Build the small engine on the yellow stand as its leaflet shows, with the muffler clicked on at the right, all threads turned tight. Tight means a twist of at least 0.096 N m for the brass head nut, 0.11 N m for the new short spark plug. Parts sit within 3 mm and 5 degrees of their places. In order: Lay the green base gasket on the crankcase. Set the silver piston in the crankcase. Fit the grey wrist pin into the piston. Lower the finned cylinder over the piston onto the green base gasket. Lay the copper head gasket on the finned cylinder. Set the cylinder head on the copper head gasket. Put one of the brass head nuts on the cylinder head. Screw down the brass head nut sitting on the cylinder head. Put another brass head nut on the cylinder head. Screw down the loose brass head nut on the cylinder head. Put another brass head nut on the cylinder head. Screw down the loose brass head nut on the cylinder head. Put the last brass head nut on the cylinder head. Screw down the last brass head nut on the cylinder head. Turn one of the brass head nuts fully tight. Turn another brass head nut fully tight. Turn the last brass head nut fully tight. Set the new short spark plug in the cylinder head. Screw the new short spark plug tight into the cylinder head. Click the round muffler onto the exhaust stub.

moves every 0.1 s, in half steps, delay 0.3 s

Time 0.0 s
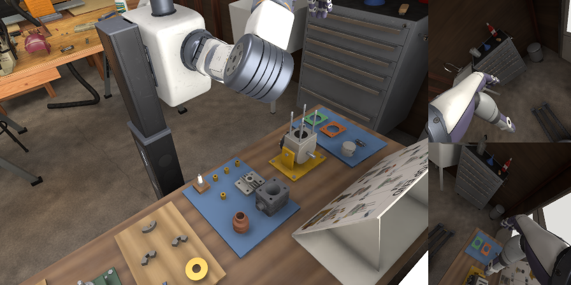C541 R553569447500600500581500558096t515488623i521606624m504606625r487607622l472604602e513559362 L541561533500600500419500442096t515512623i521394624m504394625r487393622l472396602e467532580

hold
R500496500 L500496500
R500484500e500484500 L500484500e500484500
R500468500e500468500 L500466500e500466500
R500452500e500454500 L500452500e500454500
R498444500e498448502 L500444500e500452496
R500448500e498450502 L500448500e500454498
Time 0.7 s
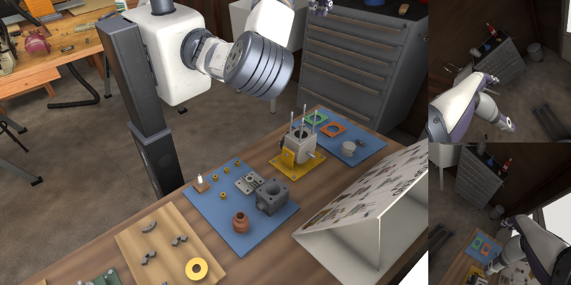C541 R554566447500600500581500558096t515488623i521606624m504606625r487607622l472604602e513555362 L541558533500600500419500442096t515512623i521394624m504394625r487393622l472396602e467529580

R500454500e500454500 L500454500e500456498
R500460500e502458500 L500460500e500458500
R500460500e500458500 L500460500e500458500
R500460500e500460500 L500460500e500458502
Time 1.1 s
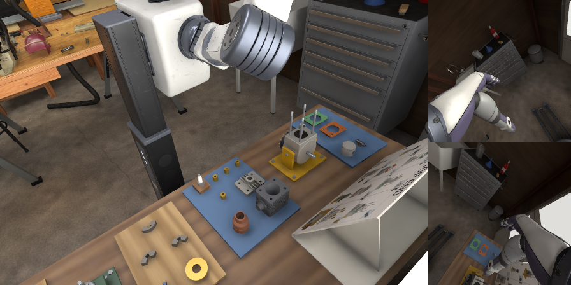C541 R553555447500600500581500558096t515488623i521606624m504606625r487607622l472604602e512545362 L541547533500600500419500442096t515512623i521394624m504394625r487393622l472396602e467519580

R500458500e500458500 L500458500e500456500
R500462500e502462498 L500464500e500458502
R500476500e502472498 L500476500e502466504
hold
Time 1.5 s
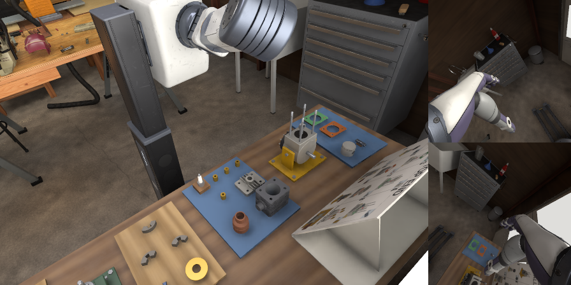C541 R553545447500600500581500558096t515488623i521606624m504606625r487607622l472604602e513537362 L541537533500600500419500442096t515512623i521394624m504394625r487393622l472396602e467511580

hold
R502500500 L500500500
hold
hold
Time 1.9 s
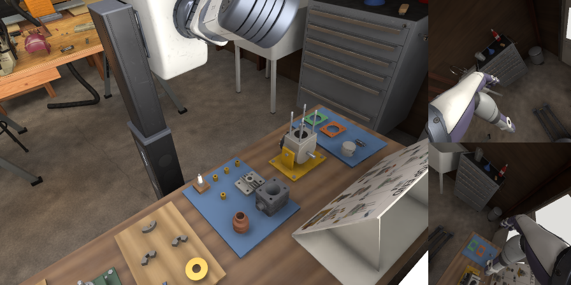C541 R553544447500600500581500558096t515488623i521606624m504606625r487607622l472604602e513533362 L541536533500600500419500442096t515512623i521394624m504394625r487393622l472396602e467506580

B500500499
B500500493
B500500484
B500500474
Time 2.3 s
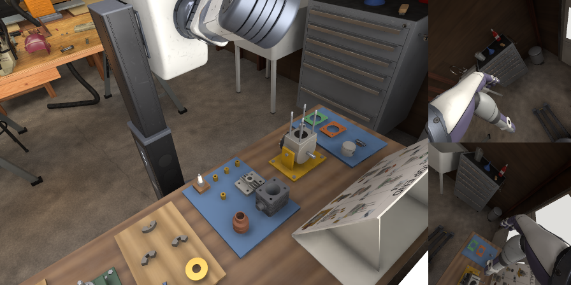C541 R553543447500600500581500558096t515488623i521606624m504606625r487607622l472604602e513533362 L540536533500600500419500442096t515512623i521394624m504394625r487393622l472396602e467506580

B500500464
B500500455
B500500447
B500500440
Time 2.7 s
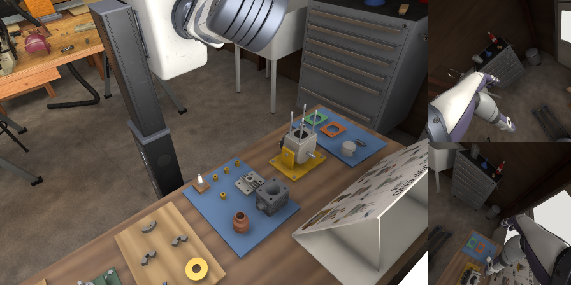C541 R551543440500600500585500552096t515488623i521606624m504606625r487607622l472604602e505533357 L544536527500600500415500447096t515512623i521394624m504394625r487393622l472396602e474506579

B500500432
B500500426
B500500423
B500500418
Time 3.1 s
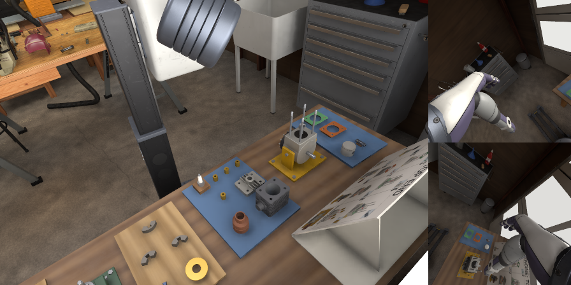C541 R544543422500600500593500537096t515488623i521606624m504606625r487607622l472604602e484533349 L552536509500600500407500463096t515512623i521394624m504394625r487393622l472396602e492506572

B500500416
B500500415
B500500415
B500500415
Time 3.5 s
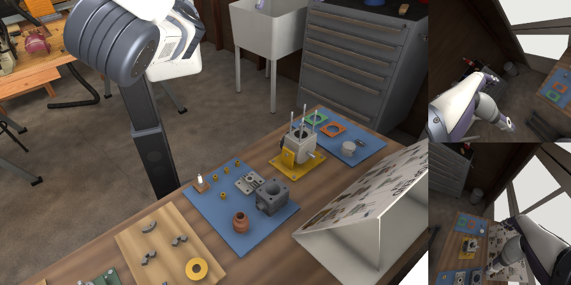C541 R527543398500600500599500512096t515488623i521606624m504606625r487607622l472604602e454533343 L557536479500600500401500488096t515512623i521394624m504394625r487393622l472396602e513506558

B500500418
B500500422
B500500426
B500500432
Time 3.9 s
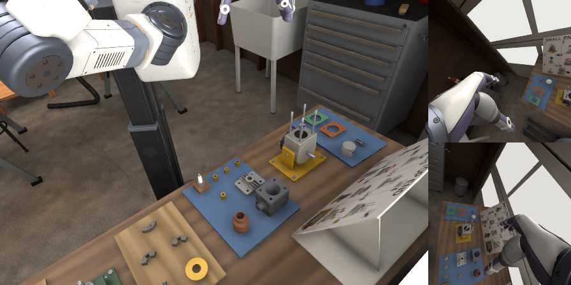C541 R506543380500600500599500487096t515488623i521606624m504606625r487607622l472604602e422533344 L555536452500600500401500512096t515512623i521394624m504394625r487393622l472396602e531506539

B500500438
B500500445
B500500453
B500500462
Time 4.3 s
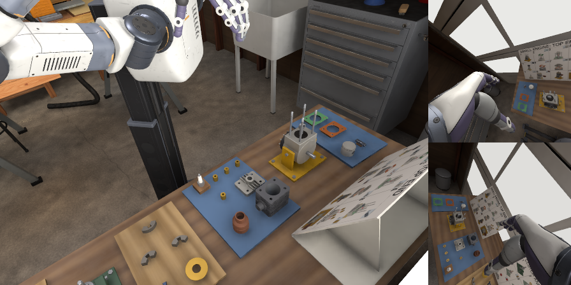C541 R487543370500600500595500469096t515488623i521606624m504606625r487607622l472604602e396533351 L548535431500600500405500531096t515512623i521394624m504394625r487393622l472396602e542506520

B500500472
B500500482
B500500491
B497495498
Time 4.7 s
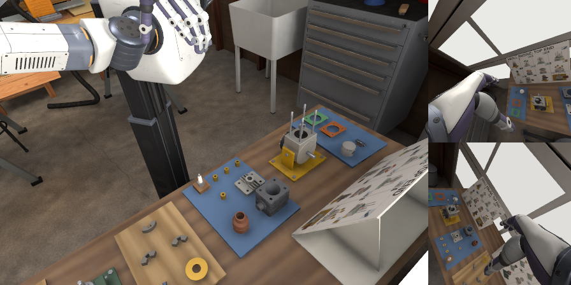C541 R476543366500600500592500460096t515488623i521606624m504606625r487607622l472604602e382533358 L544535421500600500408500540096t515512623i521394624m504394625r487393622l472396602e547506509

B490484500
B482470501
B476457500
B472450500
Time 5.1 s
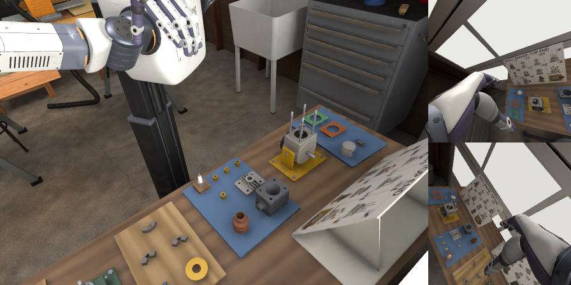C541 R474543365500600500591500458096t515488623i521606624m504606625r487607622l472604602e378533357 L542536420500600500409500541096t515512623i521394624m504394625r487393622l472396602e545506506

B469448499
R498500498 B470450499
B475456500
B480466500
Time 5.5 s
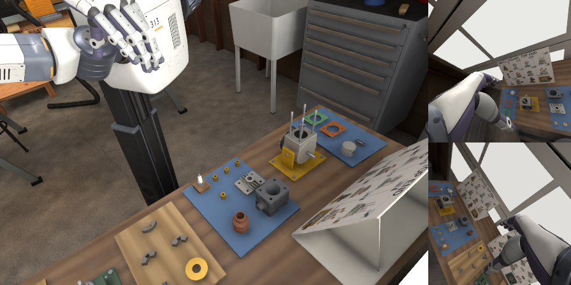C541 R454544351500600500591500458096t515488623i521606624m504606625r487607622l472604602e360533344 L522535405500600500409500541096t515512623i521394624m504394625r487393622l472396602e527506493

B487479500
hold
hold
hold
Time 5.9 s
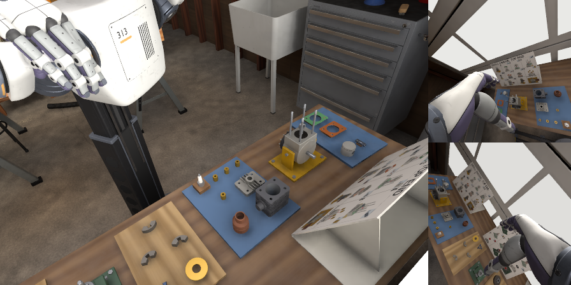C541 R439543341500600500591500458096t515488623i521606624m504606625r487607622l472604602e346533334 L507535395500600500409500541096t515512623i521394624m504394625r487393622l472396602e512506483

hold
hold
hold
hold
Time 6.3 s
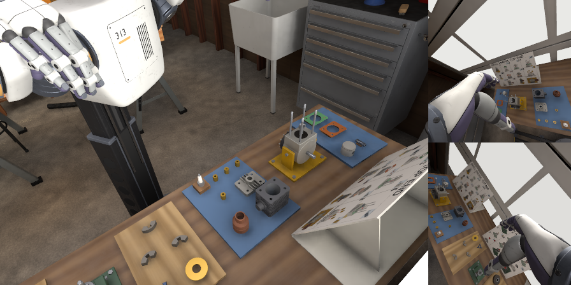C541 R441543342500600500591500458096t515488623i521606624m504606625r487607622l472604602e346533334 L509536396500600500409500541096t515512623i521394624m504394625r487393622l472396602e513506483

hold
hold
hold
hold
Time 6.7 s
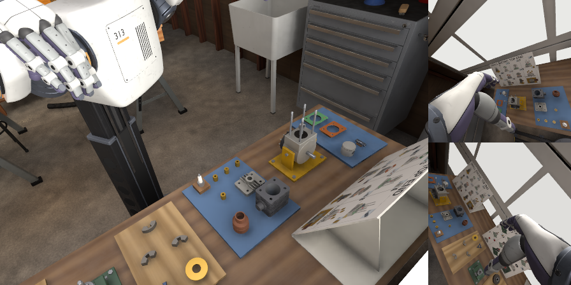C541 R440543341500600500591500458096t515488623i521606624m504606625r487607622l472604602e346533334 L508535395500600500409500542096t515512623i521394624m504394625r487393622l472396602e513506483

L496500498
L494504496500502504500
L490508496498502510500
L486512496496504516500e506506504
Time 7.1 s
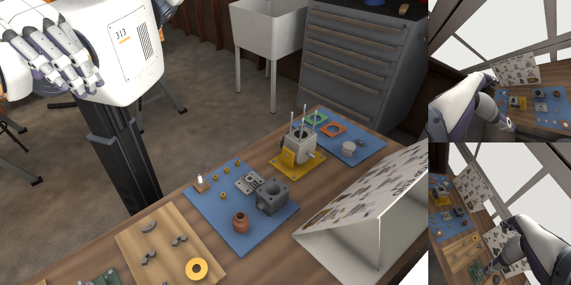C541 R440543342500600500591500458096t515488623i521606624m504606625r487607622l472604602e346533334 L508535396500600500409500541096t515512623i521394624m504394625r487393622l472396602e513506483

L478518493493504522500e508508508
L470520491491504528500e512512508
L462520491491506536500e516518508
L454518489489506544500e518522510
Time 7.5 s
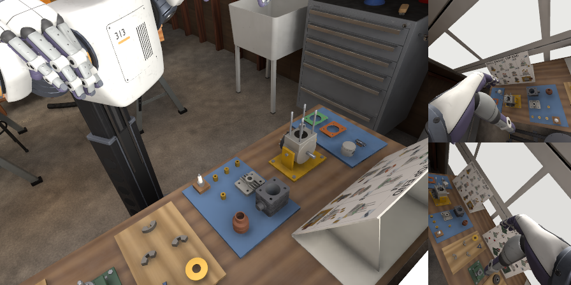C541 R440543342500600500591500458096t515488623i521606624m504606625r487607622l472604602e346533334 L504539394487599497411490544096t515512623i521394624m504394625r487393622l472396602e514508483

L446516489487506550500e520526513
L442508488487504556500e522528513
L438498490484502562500e524530515
L434486490484500568500e524534517
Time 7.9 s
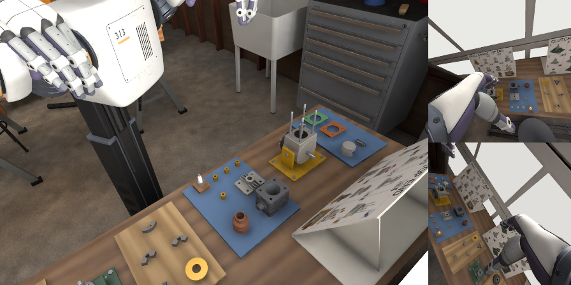C541 R440543341500600500591500458096t515488623i521606624m504606625r487607622l472604602e346533334 L494542392462592491418470549096t515512623i521394624m504394625r487393622l472396602e517512485

L434472492484496576500e524538519
L440456492484494582500e525542521
L450440495486490588500e525542523
L466426495488486590500e523544525
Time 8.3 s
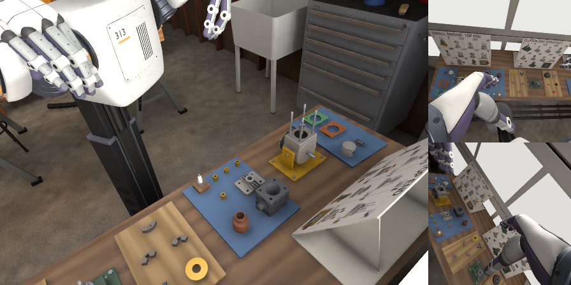C541 R440543342500600500591500458096t515488623i521606624m504606625r487607622l472604602e346533334 L479538389424563482439442554096t515512623i521394624m504394625r487393622l472396602e522519489

L484412496489484596500e523548527
L508404496493480602500e521552527
L534402495497478606500e521554529
L564406496501476606500e517552530
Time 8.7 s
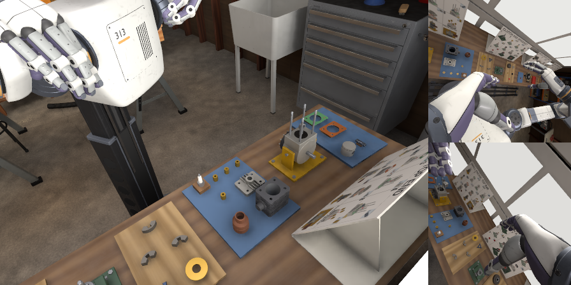C541 R440543341500600500591500458096t515488623i521606624m504606625r487607622l472604602e346533334 L471521388405504470479420557096t515512623i521394624m504394625r487393622l472396602e527527494

L592414496507474610500e515554530
L618434497511474612500e513556532
L638456496515474612500e511556532
L652484498519474611500e507552534
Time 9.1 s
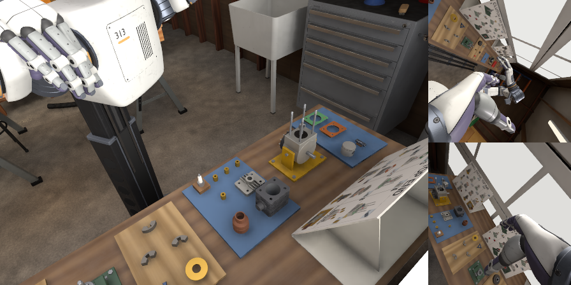C541 R440543341500600500591500458096t515488623i521606624m504606625r487607622l472604602e346533334 L483499386433441455530423557096t515512623i521394624m504394625r487393622l472396602e530538500

L660514500523476613500e505554536
L666546504527476615500e503556536
L670576510529476619500e501558534
L678610521533474625500
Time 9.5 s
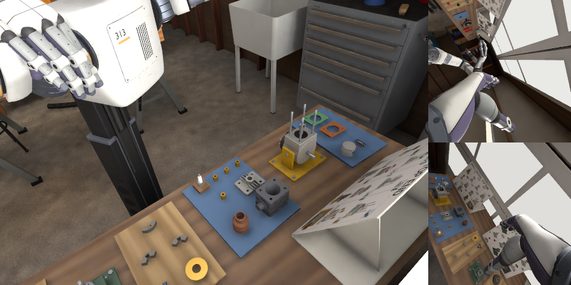C541 R440543341500600500591500458096t515488623i521606624m504606625r487607622l472604602e346533334 L516494385502421439569457559096t515512623i521394624m504394625r487393622l472396602e532548507

L673634535533472625500
L659646554531468619500
L640652572527466615500
L616650585523464607500
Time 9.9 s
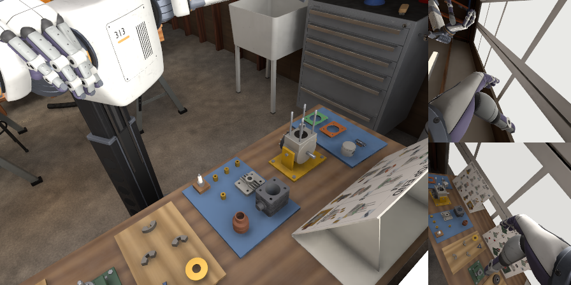C541 R440543341500600500591500458096t515488623i521606624m504606625r487607622l472604602e346533334 L558520390572477434569514571096t515512623i521394624m504394625r487393622l472396602e531559515

L592650592521462599500e485538538
L569646600522462593500e483534540
L547638601520462587500e483530536
L529620599516464578500e483522534
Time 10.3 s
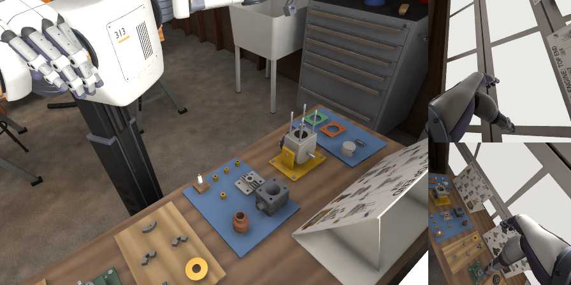C541 R440543342500600500591500458096t515488623i521606624m504606625r487607622l472604602e346533334 L579550406579538452534538586096t515512623i521394624m504394625r487393622l472396602e528567524

L512612594516466572500e483522530
L500596588514468564500e483516530
L490584582514470558500e485516524
L486570576513472552500e485512524
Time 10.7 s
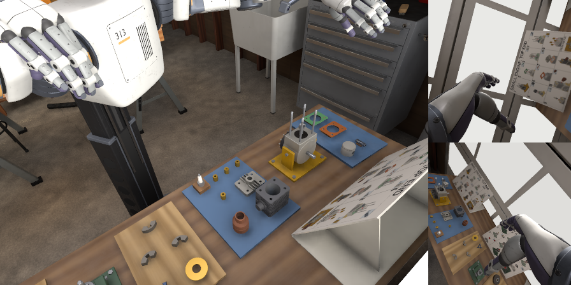C541 R440543342500600500591500458096t515488623i521606624m504606625r487607622l472604602e346533334 L585581430549585479484532593096t515512623i521394624m504394625r487393622l472396602e525573531

L484558566511476546500e487510520
L482548558509478538500e490508516
L483538546509482532500
L485526536507486524500
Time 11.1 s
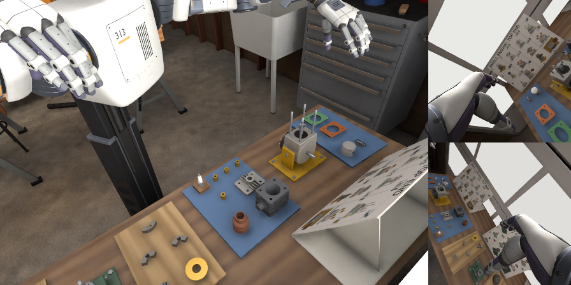C541 R440543341500600500591500458096t515488623i521606624m504606625r487607622l472604602e346533334 L581594444521597492460516590096t515512623i521394624m504394625r487393622l472396602e521576536

L489518526506490518500
L494512516504494510500
L498504506502498504500
L498502502
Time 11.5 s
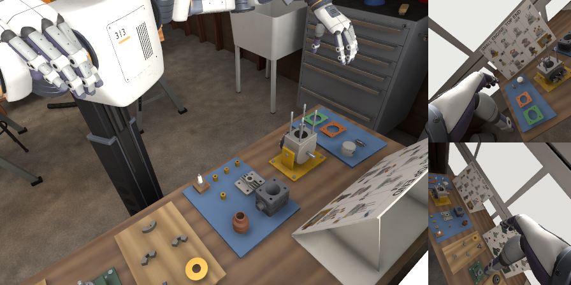C541 R440543341500600500591500458096t515488623i521606624m504606625r487607622l472604602e346533334 L577601452502600498448503586096t515512623i521394624m504394625r487393622l472396602e520576539

hold
L500500500
Lt500498501i500502501m500502500r500502500l500502501
L500518500t500489501i500512501m500512500r500512500l500509505
L500546500m500512500r500512500
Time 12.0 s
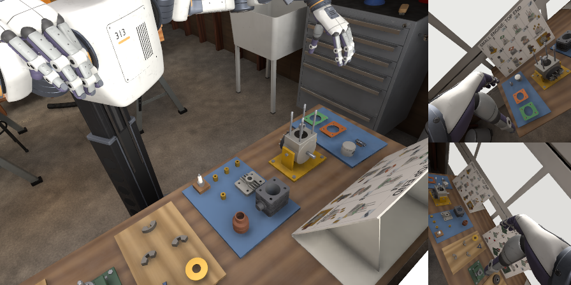C541 R440543341500600500591500458096t515488623i521606624m504606625r487607622l472604602e346533334 L577601453501600499448502585096t515512623i521395624m504394625r487394622l472396603e519576539

L500574500t500487500i500512500m500512500r500512500l501507503
L502588500t500497500i500499500m500501500r500506500l501505502
L500598500t500498500i500501500m500501500r500501500
L500600500t500496500i500501500m500501500r500503500l499501500
L500600500t500492500i500504500m500503500
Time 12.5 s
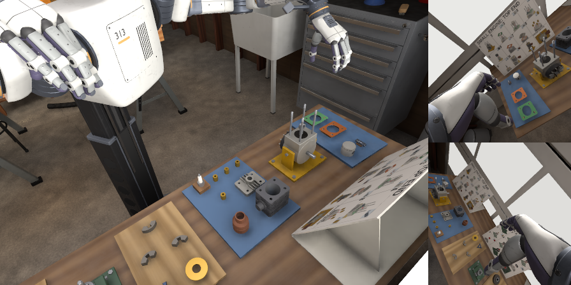C541 R440543341500600500591500458096t515488623i521606624m504606625r487607622l472604602e346533334 L577611453501600499448502585075t515498624i521409625m504408625r488408622l473407608e518581540

L500598500t500497500i500503500m500504500
L500598500t500496500m500502500
L500596500t500502500m500502500
L500582500500500500500i500501500
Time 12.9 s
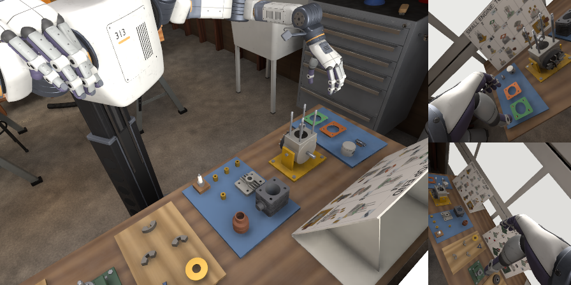C541 R440543341500600500591500458096t515488623i521606624m504606625r487607622l472604602e346533334 L577632453501600499448502585069t515493624i521410626m504409625r488411622l473412610e515588540

L500564500
L500536500
L500514500
hold
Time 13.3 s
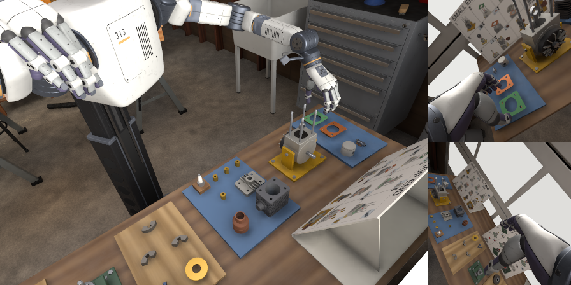C541 R440543342500600500591500458096t515488623i521606624m504606625r487607622l472604602e346533334 L577650453501600499448502585068t515494624i521411626m504411625r488411622l473413610e514594538

L500500500
hold
L498510502
L496524504
L496534504
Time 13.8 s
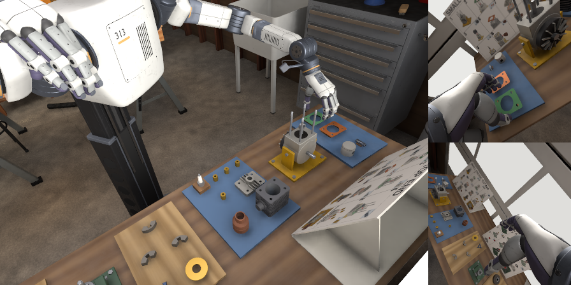C541 R440543341500600500591500458096t515488623i521606624m504606625r487607622l472604602e346533334 L577653453501600499448502585068t515495624i521412626m504411625r488411622l473413610e514595538

L498534502
L500524500
hold
L500502500
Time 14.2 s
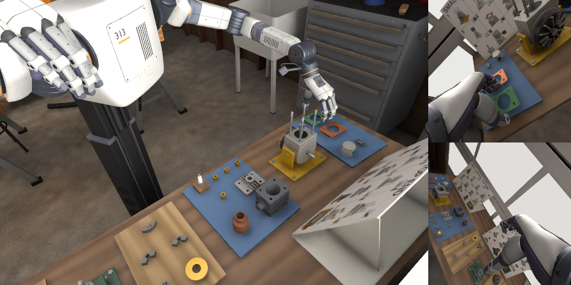C541 R440543342500600500591500458096t515488623i521606624m504606625r487607622l472604602e346533334 L576659454501600499448502585068t515495624i521412626m504411625r488411622l473413610e513597537

hold
Lt500497500i500502500m500502500
Lt501495500i500503500m500503500
Lt501495500
Lt501496500i500503500m500503500
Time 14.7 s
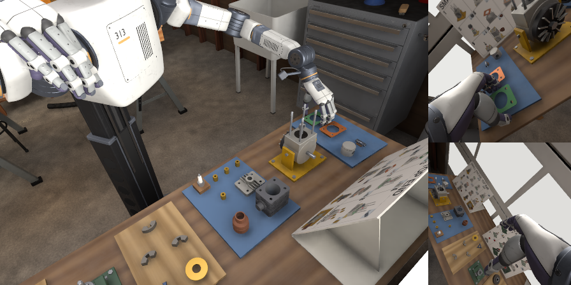C541 R440543341500600500591500458096t515488623i521606624m504606625r487607622l472604602e346533334 L576661454501600499448502585067t515494624i521412626m504412625r488411622l473413610e513598537

Lt500496500i500503500
Li500503500m500503500
Li500503500
Lt500498500m500502500
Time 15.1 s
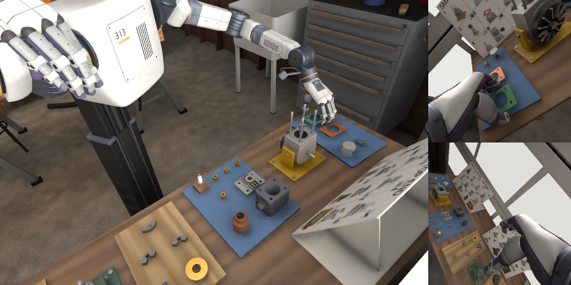C541 R440543341500600500591500458096t515488623i521606624m504606625r487607622l472604602e346533334 L576661454501600499448502585057t516488624i521416626m504416625r488411622l473413610e513598537

Lt500497500i501503500m500503500
hold
Lt500496500m499503500
Li500503500
Li499503500
hold
L500480498
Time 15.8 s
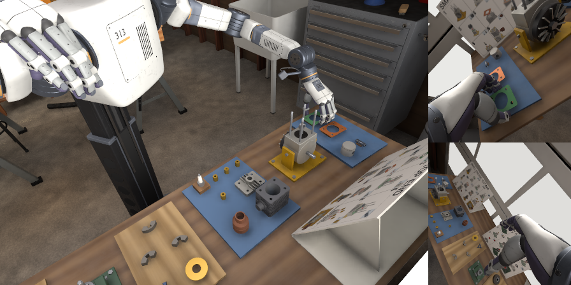C541 R440543341500600500591500458096t515488623i521606624m504606625r487607622l472604602e346533334 L576661454501600499448502585055t516488624i522418626m504418626r488411622l473412610e513598537

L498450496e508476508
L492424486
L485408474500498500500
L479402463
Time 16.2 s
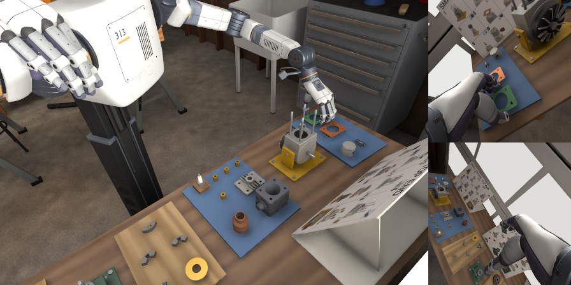C541 R440543341500600500591500458096t515488623i521606624m504606625r487607622l472604602e346533334 L576656453501600499448502585055t516488625i521418626m503418626r488411622l473412610e513596538

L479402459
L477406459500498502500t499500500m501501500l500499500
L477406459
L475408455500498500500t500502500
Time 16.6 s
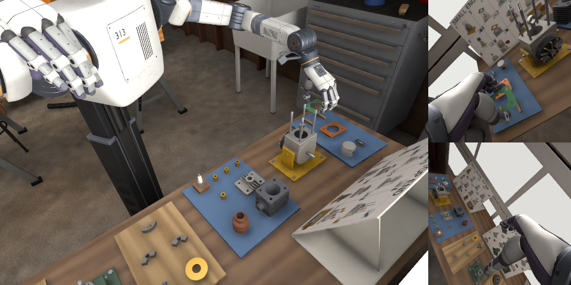C541 R440543341500600500591500458096t515488623i521606624m504606625r487607622l472604602e346533334 L573637447501600499447502585050t516485624i521420626m503420626r488411622l473412610e516590538

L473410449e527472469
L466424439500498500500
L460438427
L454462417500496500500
